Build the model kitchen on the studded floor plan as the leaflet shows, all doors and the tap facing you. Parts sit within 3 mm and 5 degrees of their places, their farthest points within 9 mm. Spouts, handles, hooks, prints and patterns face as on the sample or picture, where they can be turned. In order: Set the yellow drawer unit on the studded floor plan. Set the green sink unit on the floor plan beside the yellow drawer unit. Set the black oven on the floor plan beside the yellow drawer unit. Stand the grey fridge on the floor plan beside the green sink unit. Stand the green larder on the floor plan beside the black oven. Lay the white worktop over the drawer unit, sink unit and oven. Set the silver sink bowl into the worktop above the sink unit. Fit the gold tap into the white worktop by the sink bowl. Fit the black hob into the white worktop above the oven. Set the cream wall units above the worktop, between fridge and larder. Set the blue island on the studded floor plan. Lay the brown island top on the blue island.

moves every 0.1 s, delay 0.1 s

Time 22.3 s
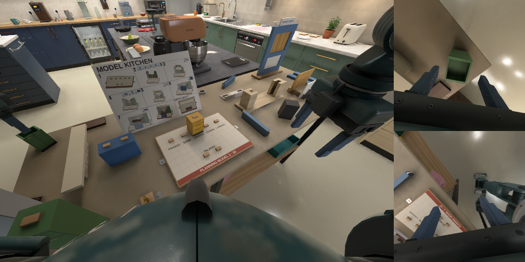C547 R566563299500600500513500401078e628518258 L336590340500600500410500543078e376539277 E500547

L503523502500499500500
L502529502500499500500
L501526501
L500517500
L500508500
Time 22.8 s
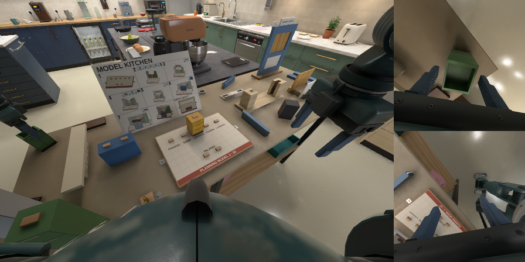C547 R566563299500600500513500401078e628518257 L337602341500600500409500541078e377544277 E500547

hold
L500500500
hold
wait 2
L500500500500500500460
L500500500500500500460
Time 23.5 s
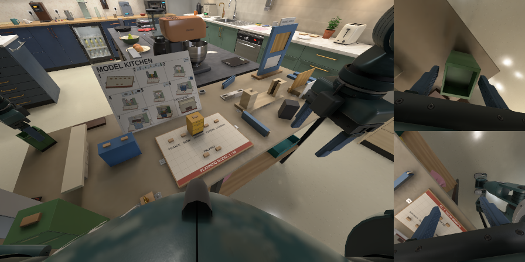C547 R566563299500600500513500401078e628518258 L337603341500600500409500541075e377544277 E500547

L500500500500500500460
L500500500500500500460
L500500500500500500460
L500500500500500500490
L500496500500500500490
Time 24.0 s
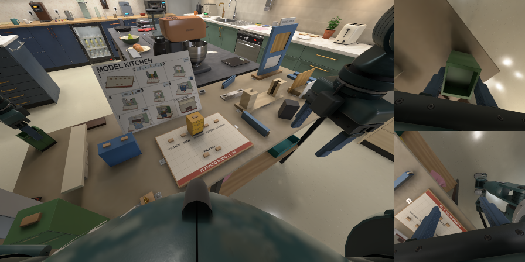C547 R566563299500600500513500401078e628518258 L337603341500600500409500541052e377544277 E500547

L500489500500500500490
L503476500
L507462500e494483491
L520459501500502500500
L539467502500505500500
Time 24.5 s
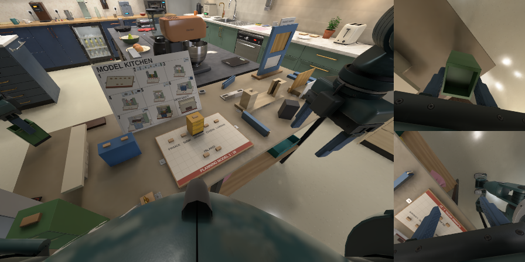C547 R566563299500600500513500401078e628518258 L340589341500600501409500542052e374538273 E500547

L554477503500507500500
L561483503500508500500
L564487503500508499500
L564491504500508499500
L564494504500508499500e503497505
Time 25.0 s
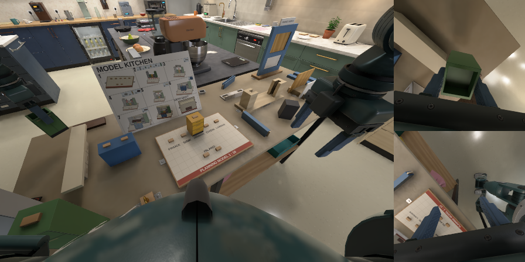C547 R566563299500600500513500401078e628518258 L371580342499600501416499554052e371538267 E500547

L565495504500508499500e504496509
L566494504500508500500e507497515
L565494504499508500500e510498520
L565494505499508499500e513497524
L565494505500508499500
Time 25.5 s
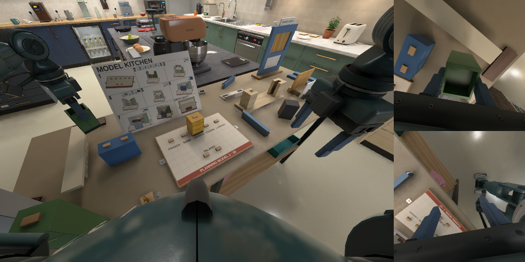C547 R566563299500600500513500401078e628518258 L406577343499600500425499566052e375536275 E500547

L564494504500508500500
L563494503500507500500
L564494504500508499500
L563494504500508499500e529495532
L564494504500508500500e532492531
